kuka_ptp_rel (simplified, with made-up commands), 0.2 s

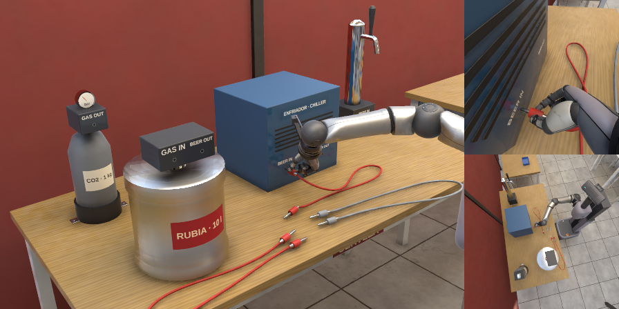R joints 99 4 76 62 72 81 -1, 652 40 67, 66 32 -68, -10 -86 -50, 3, tips 13 30 104, 13 53 105, 5 38 53, -9 37 46. Torso joints 592. Base. Camera -394 983 749, 75 -52 -41, -58 -81 -4

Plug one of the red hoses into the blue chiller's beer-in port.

PTP_REL {A1 -0.41, A2 -1.30, A3 0.08, A4 -3.00, A5 0.22, A6 -0.47, A7 -1.61}
GRIP(0.0)
SET_thumb({thumb_x 1.4, thumb_y -0.2, thumb_z 0.1})
SET_index({index_x -0.1, index_y -0.9, index_z -0.8})
